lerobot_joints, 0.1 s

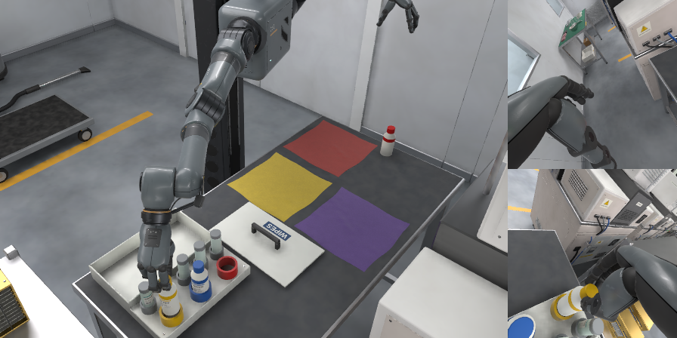R joints 7 72 41 33 35 -62 9, 241 -936 179, 2 1 -100, 31 -95 -1, 18, tips 17 28 123, 25 63 125, 6 63 125, -13 42 57. L joints 57 114 -38 141 89 -63 57, 478 266 360, -1 -1 -100, -100 0 1, 96, tips 17 13 122, 29 -106 123, 6 -107 125, -18 -107 121. Torso joints 689. Base. Camera 700 -1469 1039, -32 71 -63, 91 41 0
{"right_j1.pos": 7.2, "right_j2.pos": 72.1, "right_j3.pos": 41.3, "right_j4.pos": 33.2, "right_j5.pos": 35.1, "right_j6.pos": -61.5, "right_j7.pos": 9.2, "right_grip.pos": 19, "right_thumb_x.pos": 16.7, "right_thumb_y.pos": 27.9, "right_thumb_z.pos": 122.9, "right_index_x.pos": 24.9, "right_index_y.pos": 62.9, "right_index_z.pos": 124.8, "right_middle_x.pos": 5.6, "right_middle_y.pos": 62.7, "right_middle_z.pos": 124.5, "right_ring_x.pos": -13.5, "right_ring_y.pos": 42.3, "right_ring_z.pos": 57.1, "left_j1.pos": 57.2, "left_j2.pos": 113.7, "left_j3.pos": -38.3, "left_j4.pos": 141.4, "left_j5.pos": 89.0, "left_j6.pos": -63.0, "left_j7.pos": 56.7, "left_grip.pos": 100, "left_thumb_x.pos": 16.9, "left_thumb_y.pos": 12.7, "left_thumb_z.pos": 122.0, "left_index_x.pos": 29.1, "left_index_y.pos": -106.0, "left_index_z.pos": 123.5, "left_middle_x.pos": 5.6, "left_middle_y.pos": -107.0, "left_middle_z.pos": 124.6, "left_ring_x.pos": -18.0, "left_ring_y.pos": -107.0, "left_ring_z.pos": 121.0, "t1.pos": 689.0, "forward.pos": 0.0, "left.pos": 0.0, "turn_left.pos": 0.0}

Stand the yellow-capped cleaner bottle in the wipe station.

{"right_j1.pos": 7.4, "right_j2.pos": 72.1, "right_j3.pos": 41.1, "right_j4.pos": 32.6, "right_j5.pos": 35.2, "right_j6.pos": -61.2, "right_j7.pos": 9.0, "right_grip.pos": 4, "right_thumb_x.pos": 18.7, "right_thumb_y.pos": 41.6, "right_thumb_z.pos": 119.5, "right_index_x.pos": 24.0, "right_index_y.pos": 55.1, "right_index_z.pos": 122.5, "right_middle_x.pos": 5.6, "right_middle_y.pos": 55.8, "right_middle_z.pos": 122.2, "right_ring_x.pos": -13.3, "right_ring_y.pos": 41.5, "right_ring_z.pos": 57.7, "left_j1.pos": 57.2, "left_j2.pos": 113.7, "left_j3.pos": -38.3, "left_j4.pos": 141.4, "left_j5.pos": 89.0, "left_j6.pos": -63.0, "left_j7.pos": 56.6, "left_grip.pos": 100, "left_thumb_x.pos": 16.9, "left_thumb_y.pos": 12.7, "left_thumb_z.pos": 122.0, "left_index_x.pos": 29.1, "left_index_y.pos": -106.0, "left_index_z.pos": 123.5, "left_middle_x.pos": 5.6, "left_middle_y.pos": -107.0, "left_middle_z.pos": 124.6, "left_ring_x.pos": -18.0, "left_ring_y.pos": -107.0, "left_ring_z.pos": 121.0, "t1.pos": 689.0, "forward.pos": 0.0, "left.pos": 0.0, "turn_left.pos": 0.0}
